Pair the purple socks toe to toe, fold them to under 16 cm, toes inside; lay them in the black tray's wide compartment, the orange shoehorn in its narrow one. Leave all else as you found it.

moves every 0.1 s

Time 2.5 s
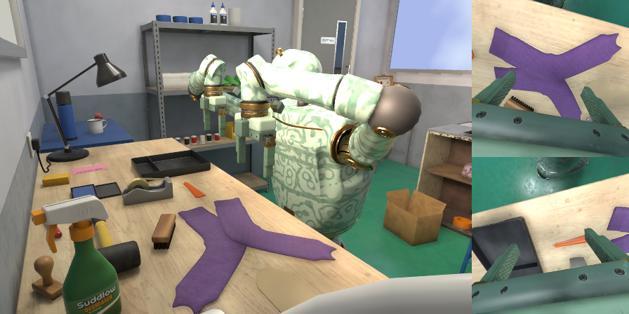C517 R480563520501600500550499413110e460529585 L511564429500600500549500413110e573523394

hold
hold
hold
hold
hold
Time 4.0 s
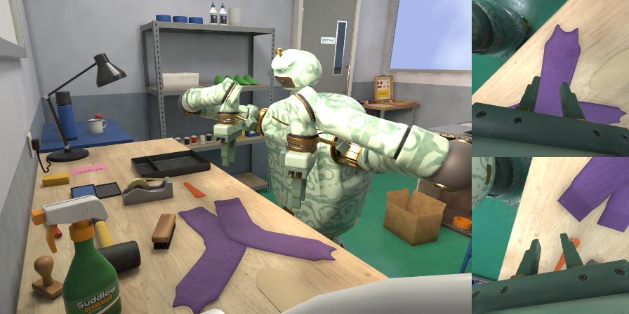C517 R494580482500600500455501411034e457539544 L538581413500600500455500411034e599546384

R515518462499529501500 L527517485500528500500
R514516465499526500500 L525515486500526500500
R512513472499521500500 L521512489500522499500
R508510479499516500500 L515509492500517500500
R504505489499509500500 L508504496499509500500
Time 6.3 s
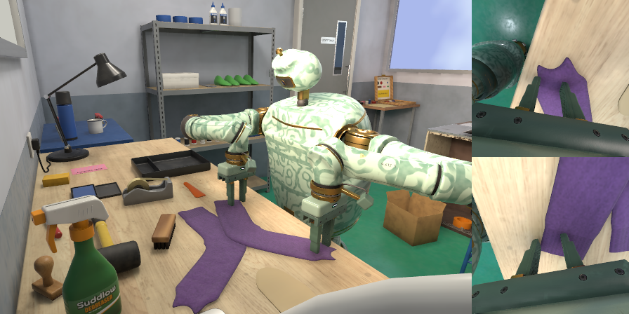C517 R500605467500600499424499435034e461558527 L550605407499600499424499435034e619559388

R500505500
hold
hold
R500505500501500500490 L500507500501500499490
R500505500501500500490 L500507500501500499490
R500505500501500499490 L501508501501500499490
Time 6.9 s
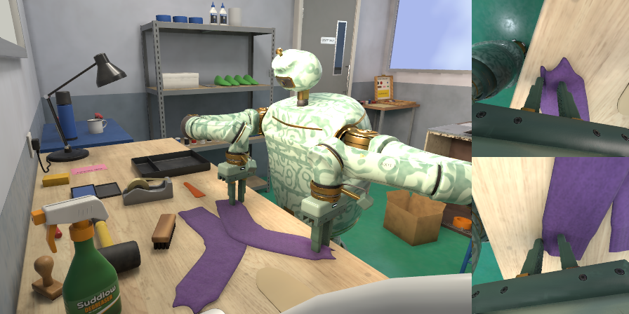C517 R500605467499600499424499435020e461558527 L549605407499600499424498435017e619559388

R501505500501500499490 L501508501501500499490
R501505500501500499490 L501507501502500499492
R501505501501500500492 L501508501502500499492
R500505501501500500494
hold
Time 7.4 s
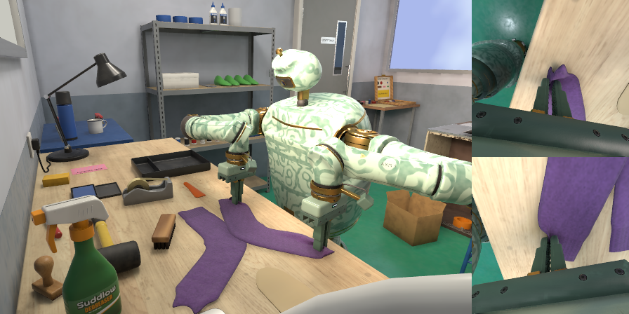C517 R500605467499600499424499435004e461558527 L549605407499600499424498435007e619559388

hold
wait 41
R500500500 L500502500501501499500
R501489499501501499500 L499491498
R501475497501502500500 L495476495501502499495
R501462497500503500500 L493463494500503499500
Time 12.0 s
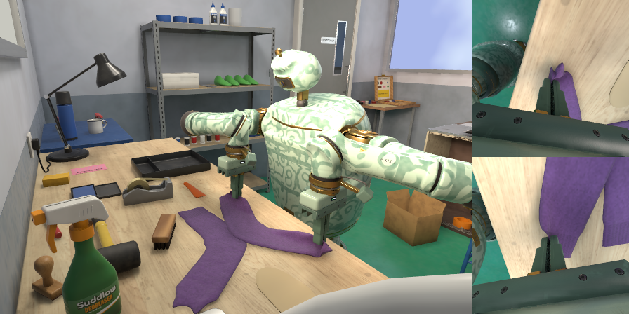C517 R500598466500600500423500437004e462554526 L548598405500600500422500437002e618558387

R502458496500506500500 L488458489500505500500
R502460493500509500500 L481459483500508500500
R502465489500511500500 L474464476500512500500
R503472486500513500500 L469471472500514500500e468484494
R503478485500515500500e513489486 L466476470499515500500e468481496
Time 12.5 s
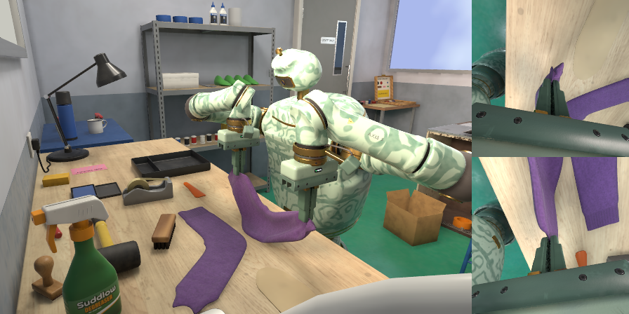C517 R501578460500600500411500454004e467540522 L535578393500600501412501453002e604551384

R503480485500516500500 L465478468499516500500
R503481486500515500500e508495493 L465479468499516501500e469478501
R503481486500514500500e513488490 L468481471499515501500e472475504
R503484488500513500500 L473482475499513501500e475480505
R503487491499510501500 L479486480499510501500e478488504
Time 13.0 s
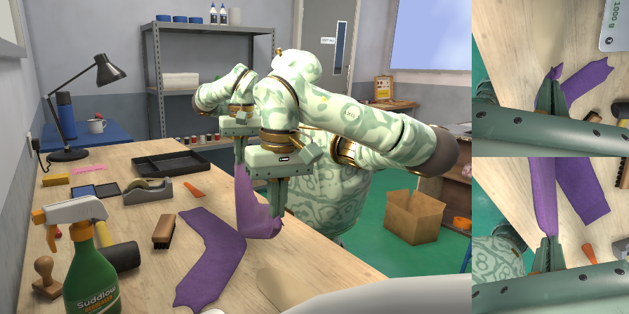C517 R502569453500600500402500479004e474534516 L518568378501600501402501478002e587539385

R502493495499506500500 L486492487499507501500e486493503
R500497497
L499498499
R501500501500500501500
hold
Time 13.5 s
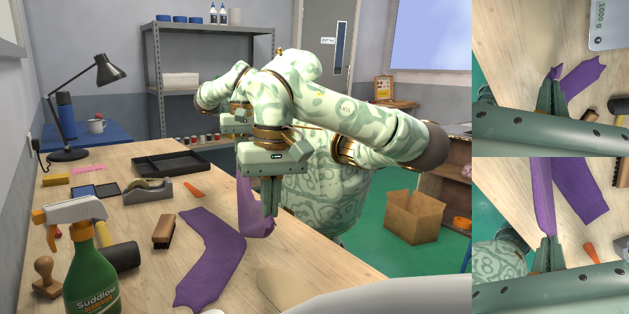C517 R502567452500600500402500482004e476533515 L516567375500600500402500483002e583537385

hold
hold
hold
hold
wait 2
R492509499500500501500 L493510499500500501500
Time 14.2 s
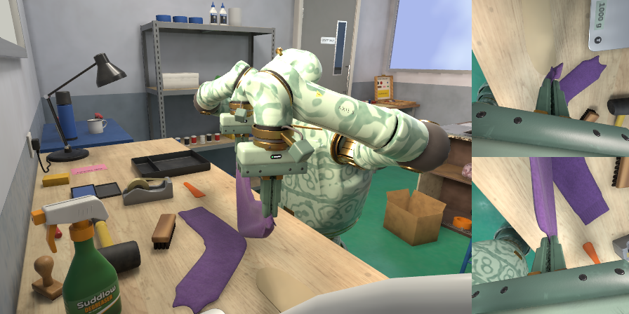C517 R502568452499600500402499482004e476533515 L515567375500600500402500483002e583537385

R484519497500499502500 L486520498499499502500
R479524496500499503500 L482525497499499503500
R478525496499499504500 L480524497499500505500
R478524497498500506500 L479523497499500507500
R477522497498500507500 L478523496498499508500
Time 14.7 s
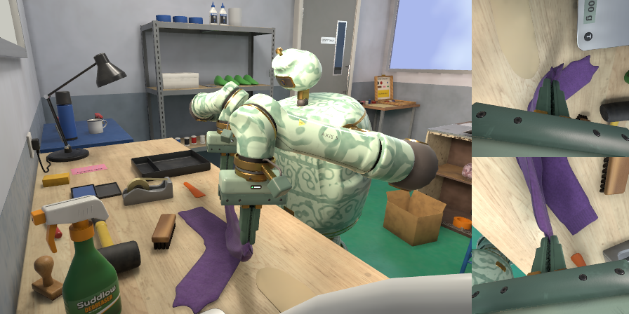C517 R490581450491600498402491481004e472539516 L505581373492600499402492481002e578545384

R476522496498500508500 L477522496498500509500
R476522496498500509500 L476522496498500509500
R477521496498500509500 L476521496498500510500
R476521496498500509500e496512500 L476521496498500510500
R476521495498500509500e496514501 L476521496498500510500
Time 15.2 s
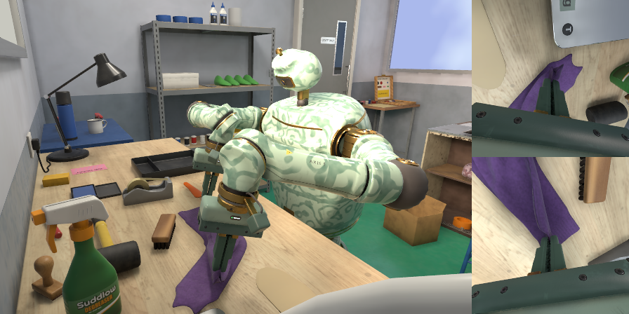C517 R477594447475597495405475482004e469545518 L491593371476597496405475482002e575554383

R477521496498500509500e496514501 L477521496498500510500
R480517497498500509500 L480517497498500509500
R485513498498500508500 L485512498498500508500
R492506498499500505500 L492506499499500505500
hold
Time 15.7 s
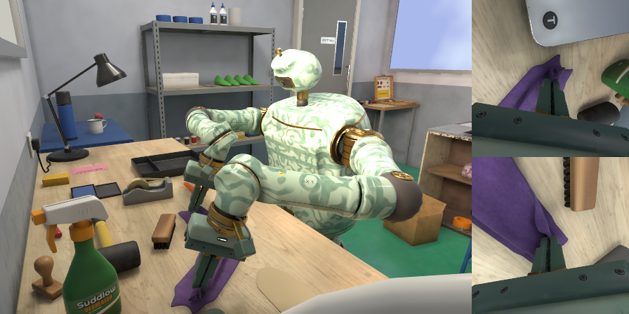C517 R469601446463593493409463482004e468550518 L483601369464593493409463483002e574561383

L500499500500500501500
hold
hold
R501488501500500498540 L501490500501500496540
R501475501501500495500 L500480500501499492540
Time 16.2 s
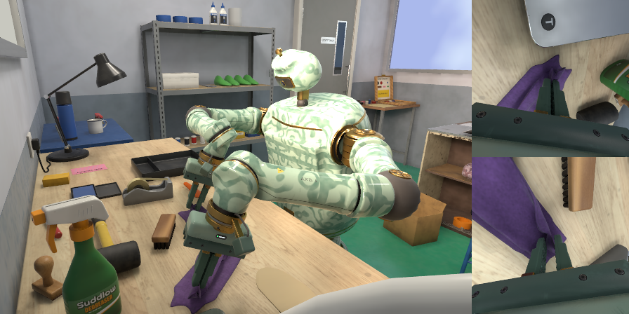C517 R469598446465594493408465482030e468549518 L483598369467594494407467482002e573560383

R500464503502500493500 L499475500502493489540
R499458507502500491500 L499476499503486488540
R496461520502500490500 L499484498503480490540
R494469534501500491500 L498493498503475492512
R491480545501500493500 L498499498503473494500
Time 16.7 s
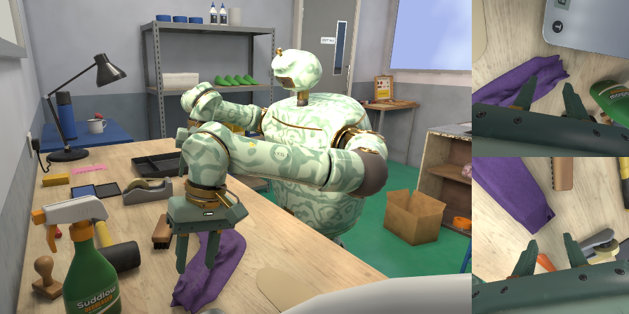C517 R466579456481598496404480481044e466537526 L482590368487599493415485449044e560551388

R490489550502500493500e478500545 L498500497503472495500
R489493552502500494500 L498500497504472495500
R489494552502500494500 L498500497504473496500
R490494552502501494500 L498500498504474497500
R490493552502501494500 L499500498504476497500
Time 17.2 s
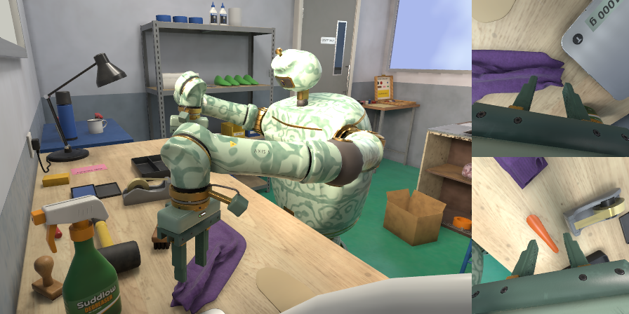C517 R460575484492600498402492481044e456537551 L481590366498600497451496413044e550547393

R490493550502500495500 L499500498504482498500
R491494546502500495500 L499499498503487499500
R493496538502500496500 L500499499501492499500
R495497528501500497500
R498499515501500498500 L501500500
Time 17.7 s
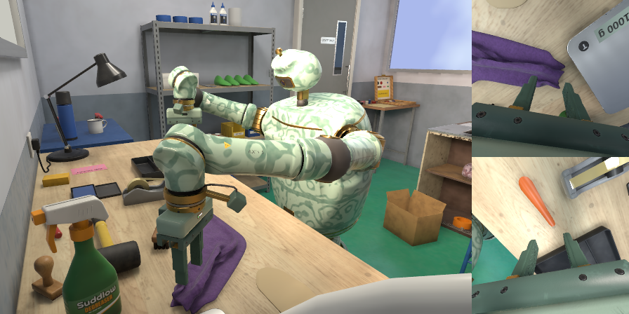C517 R456572504500600499402499481044e455537573 L481590366500600500467500406044e545547397

R499500505
R500500501
hold
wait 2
L501499501
hold
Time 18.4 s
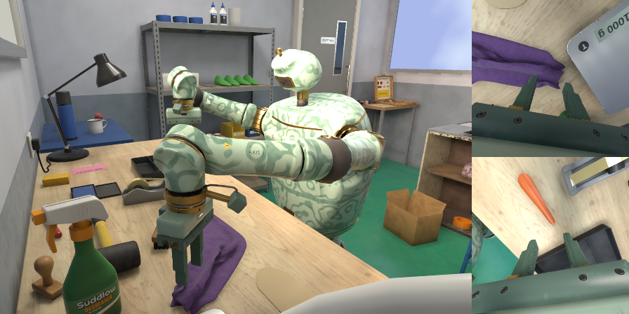C517 R456572505500600500402500481044e455537574 L481590366500600500466500406044e546547396

hold
hold
L500509499501500500514
L499518498503500499500
L499523497503500499500
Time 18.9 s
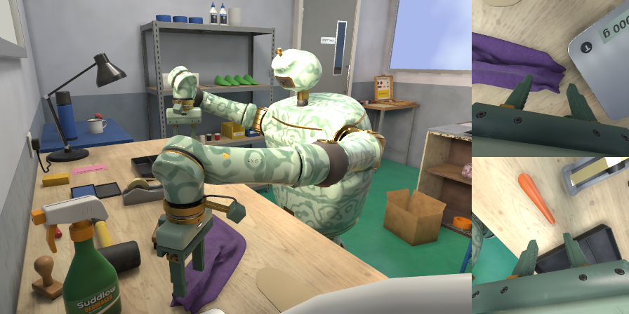C517 R456572505500600500402500481044e455537574 L480595365501600503466503406058e544549397

L498522498502500499500
L499519498502500499500
L499517498502500500500
L500513498501500500500
L500510499501500500500
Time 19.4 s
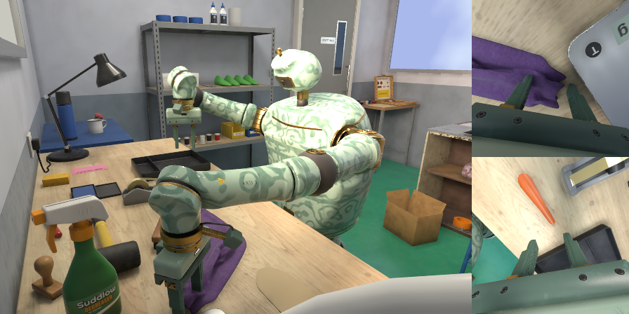C517 R456572505500600500402500481044e455537573 L480605364502600506466507406058e540555399

hold
hold
L500505500
hold
hold
L500505500501500500460
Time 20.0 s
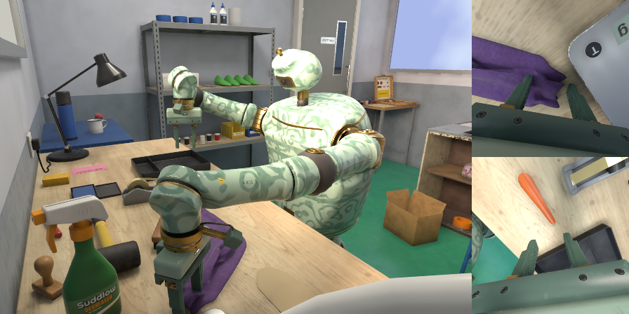C517 R456572505500600500402500481044e455537573 L480605364502600506467506406058e540555400

L500505500501500500460
L500505500501500499490
L501505499500500499490
L500505499500500500490
L500505499500500500490
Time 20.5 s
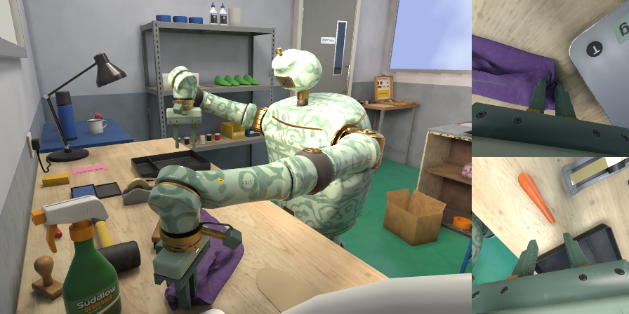C517 R456572505500600500402500481044e455537574 L480605364502600507467507406022e539555400

L500505498500500500492
L500505499499500500490
L501506499499500500495
L501505499500500500494
hold
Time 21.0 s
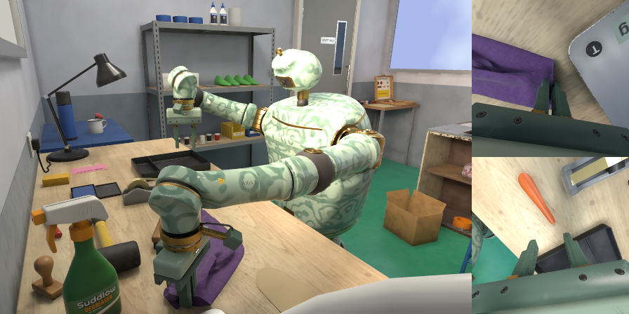C517 R456572505500600500402500481044e455537574 L480605364502600507467507406006e539555400

hold
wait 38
L501503501499500499500
L503496509498498500500e518492486
L505487518497496501500
L508477527497493501500
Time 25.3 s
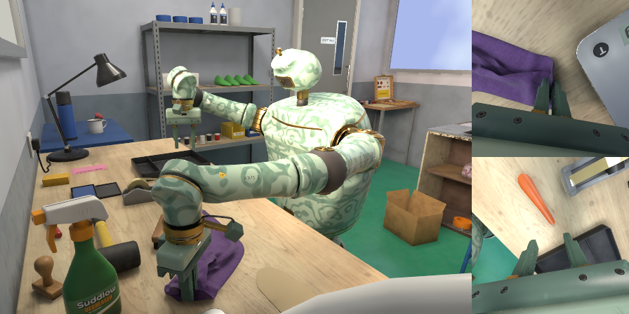C517 R456572505500600500402500481044e455537574 L480602368501600504469504405006e546552395

L509471533496491501500
L510471537495489501500
L511473540495486501500
L511475542494484500500
L511476542494483500500
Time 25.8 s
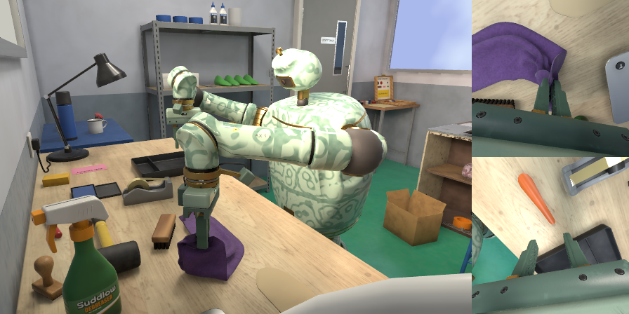C517 R456572505500600500402500481044e455537574 L485588388499600493492493401006e558540391

L511477543494482499500
L510481543493481499500
L506492543492479498500
L501505541490478497500
L496519536489478496500
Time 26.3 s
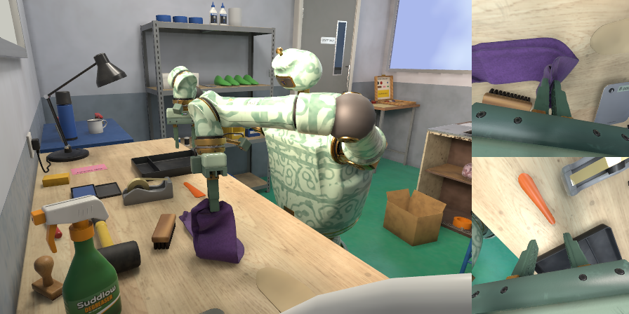C517 R456572505500600500402500481044e455536574 L488582410506597478528477407006e553525400

L493529531490480495500
L492532528491484495500
L493529524493488496500
L494523519495493497500
L496516513497496499500
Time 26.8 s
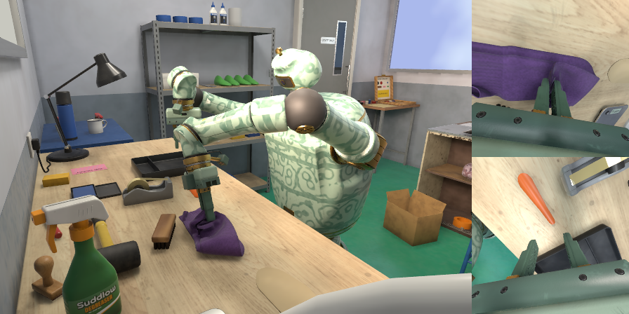C517 R456572505500600500402500481044e455536573 L483597425522592467549460423006e535526414

L499508507499498500500
hold
hold
L500499500
hold
L500497500500500500540
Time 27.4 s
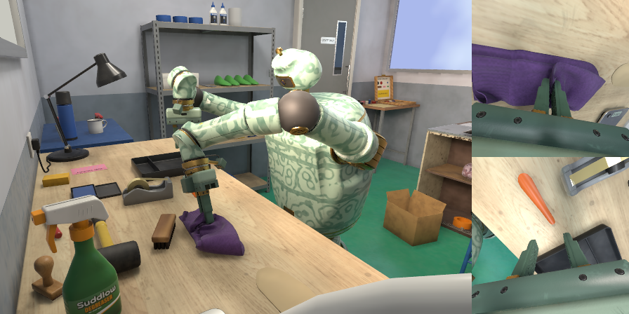C517 R456572505500600500402500481044e455537574 L483599426522592466551460424006e534527416

L501489500503500502540
L501481500507500505540
L502474496511500507516
L505472490514500509500
L508478479516500510500
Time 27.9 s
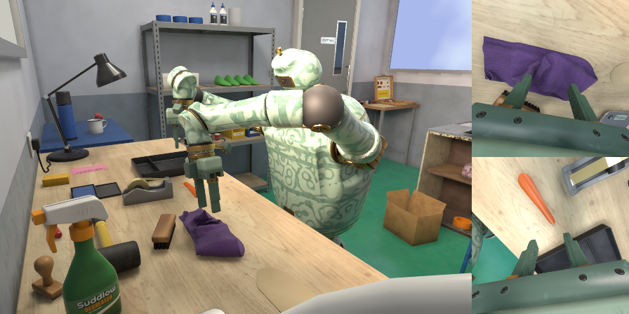C517 R456572505500600500402500481044e455537574 L484588423510598484554481418062e544524408

L511487470517500511500
L512493468516500510500
L511495472513500509500
L509495478510500507500
L507496483508500505500
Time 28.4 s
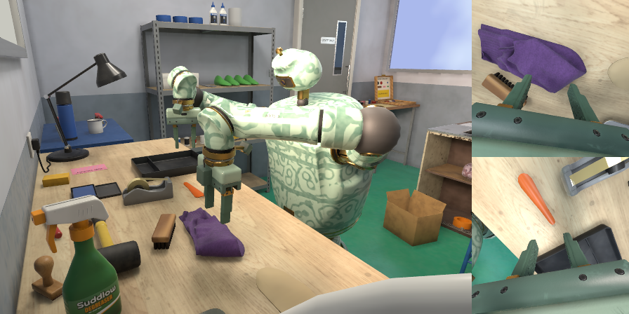C517 R456572505500600500402500481044e455537574 L490584408494599509555511417062e564532391

L503498491
hold
L500499501500500500500
hold
L502502500
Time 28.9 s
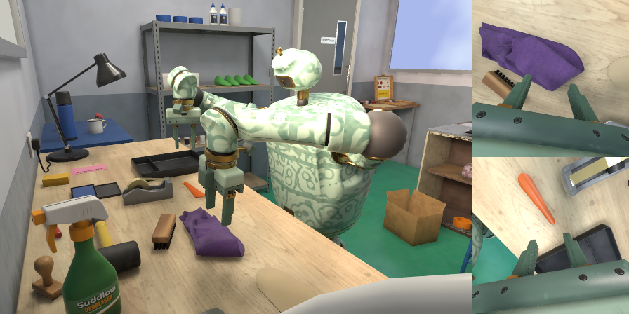C517 R456572505500600500402500481044e455537574 L490584407492599512554514417062e566533390

L503510497500501500500
L504518493500502500500
L505523491500503500500
L506524491
L506523492500502500500
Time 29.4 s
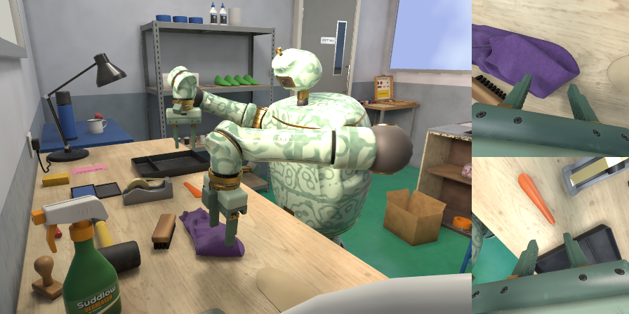C517 R456572505500600500402500481044e455537574 L493595403493599512551514415062e569539387

L506521492500503500500
L505519492
L504516493499502500500
L504513495
L503509497500501500500
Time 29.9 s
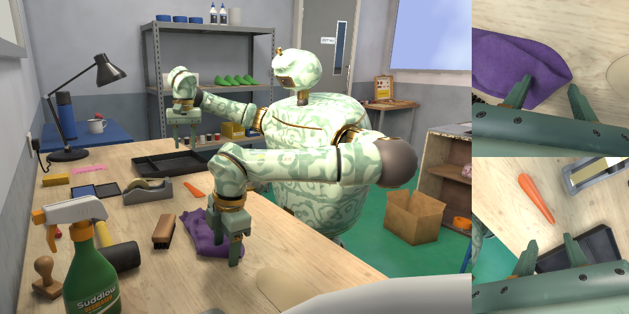C517 R456572505500600500402500481044e455537574 L495604399493599512548514413061e571545386

L502505499
L501505499
hold
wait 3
L501505499501500500460
L501505499501500500460
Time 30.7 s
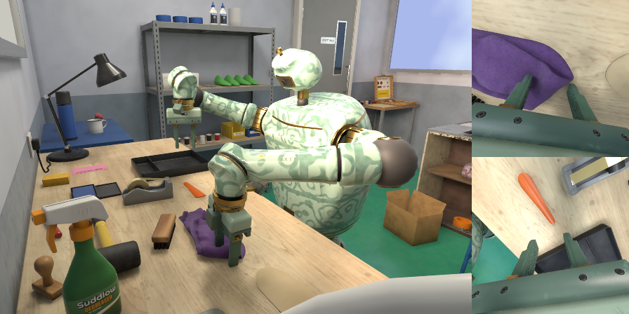C517 R456572505500600500402500481044e455537573 L495604399494599512548513413044e571545385

L500504500501500500490
L501504499500500500490
L501504499500500500490
L501504500499500499490
L501505500499500499490
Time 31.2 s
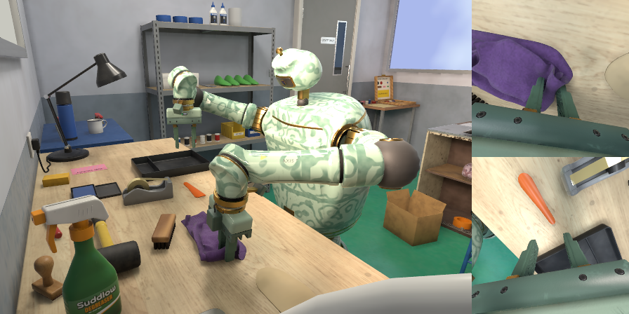C517 R456572505500600500402500481044e455537574 L495604398493599513548515413021e571545385

L501504501500500499490
L501505499500500499493
L501505499499500499494
hold
L501505499499500499495
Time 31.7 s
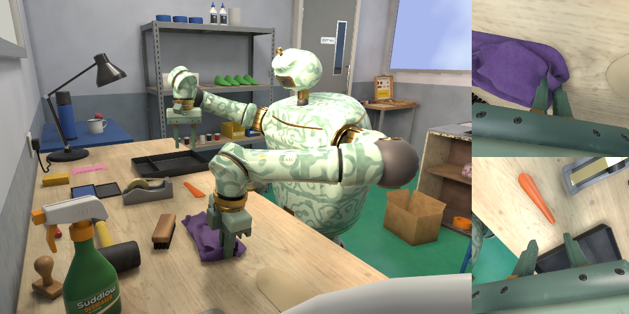C517 R456572505500600500402500481044e455537574 L495604399493599512547514413009e571545385

L501505499500500499495
hold
L499502502498500499500e497494502
L496495508496500498500
L492486516494500496500
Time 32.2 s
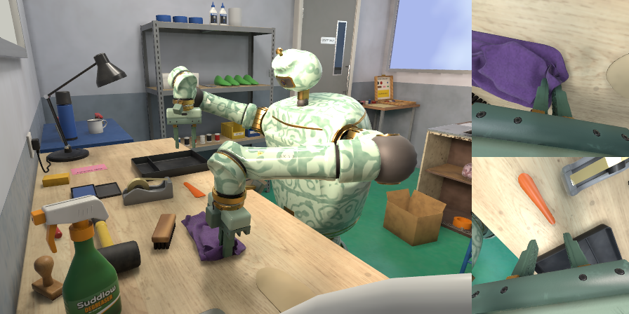C517 R456572505500600500402500481044e455537573 L494603400494599510548512413008e569543386

L489477524492500495500
L488472527490500495500
L487470528489500494500
L486473529488500493500
L485480532487500493500
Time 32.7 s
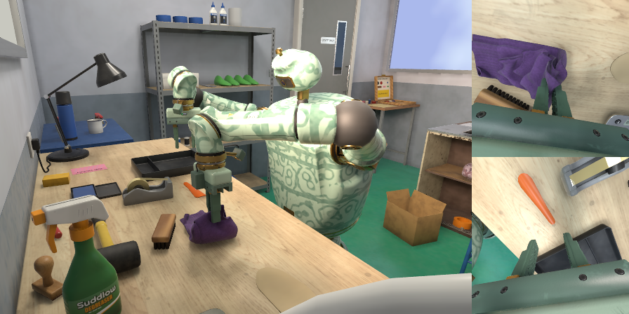C517 R456572505500600500402500481044e455537573 L487589414505599491548490413008e553528398

L484490534487500493500
L483503535487500493500
L483514534488501494500
L485520531490501495500
L488520525492500496500
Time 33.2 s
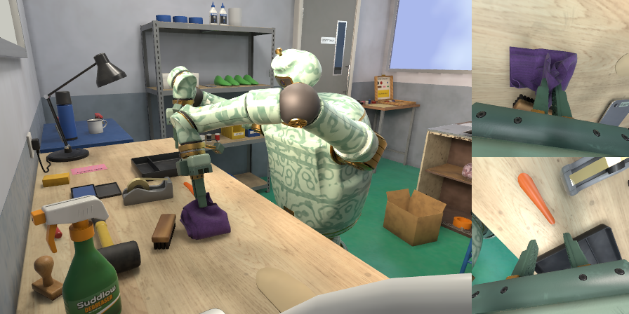C517 R456572505500600500402500481044e455537573 L477592433517593469545464418007e532524420

L491517519494500497500
L494511513496500498500
L498505506
hold
hold
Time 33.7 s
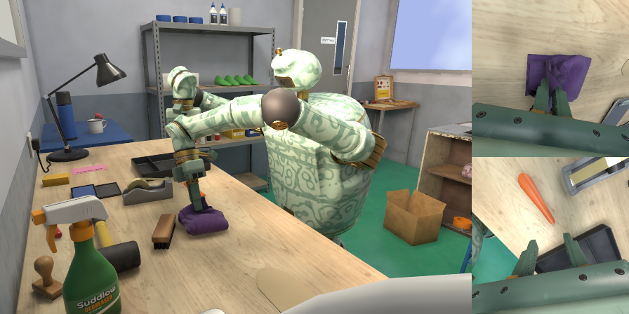C517 R456572505500600500402500481044e455537573 L474597439521591463544458420007e526527428

hold
hold
R501500497500504500540 L501489500503500502540
R503500493500508500540 L502477499508500505540
R504500490500511500540 L505469495511500506540
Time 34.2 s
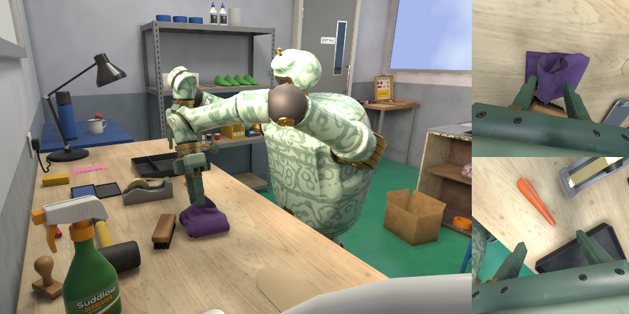C517 R457572503500600500401500489084e455537572 L475590438516594471545467417056e529524425

R505500488500514500526e497507488 L510467489512500506516
R505500486500517500500 L519475479510500505500
R505501483500520500500 L528485470506500503500
R506501480500523501500 L532490465504500502500
R507501479500525501500 L532492464504500502500
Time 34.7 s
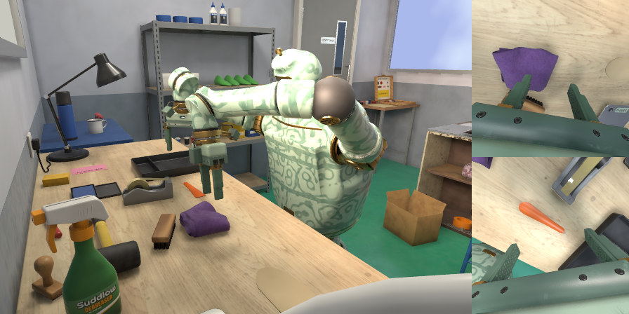C517 R459573494500600500404500527110e454539562 L488580424508598484547482414062e548520407

R508501477499528500500 L533492464504500502500
R508501475499530500500 L533493464503500501500
R508502475500530500500 L533493463503500501500
R508502475500530500500 L532493463503500501500
R509501475499530500500 L532492464503500501500
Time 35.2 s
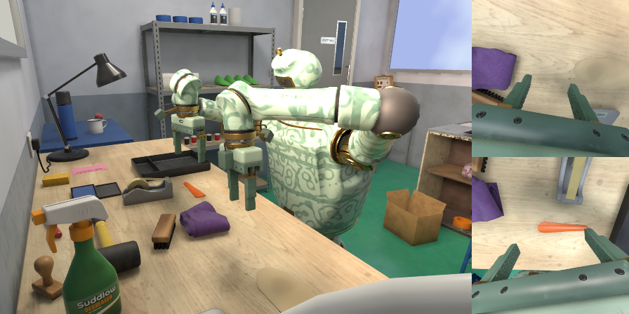C517 R463574480501600500433500575110e455541548 L505576404504600491547490413062e572523393

R509501475499531501500 L533492464503500501500
R508502475500531501500 L533493464503500501500
R508501475500530500500e509498476 L532493464503499501500
R507501475499530500500e510495477 L530493466503499501500
R507501475499530501500 L527493469503500501500
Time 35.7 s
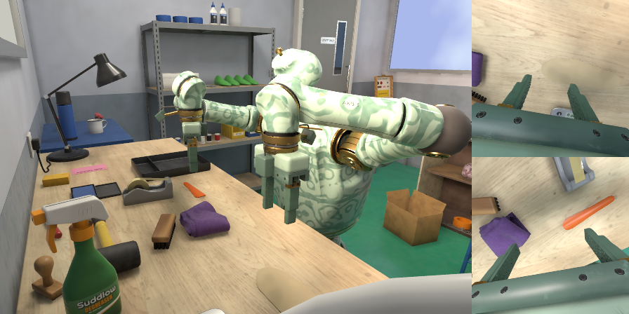C517 R467575466500600500486500599110e460542534 L523572385501600498548498412062e592531387

R508502475500530500500e512499476 L522495475502500501500
R508502475499531500500e512499477 L517496481501500500500
R508501475499531501500 L510498490
R508501475499530500500 L503499497500500500500
R508501475499530500500e517499476 L500499500
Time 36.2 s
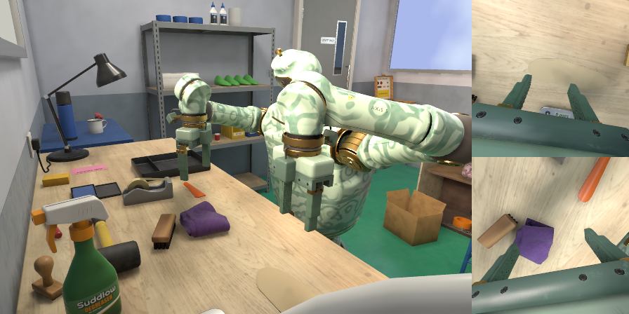C517 R472576451500600500543500590110e467542521 L529571378500600500548500412062e599535387

R508502476500529500500
R507501478500527500500
R506501480499524501500e517498482
R505501483499521501500e516497484
R505500485499518500500
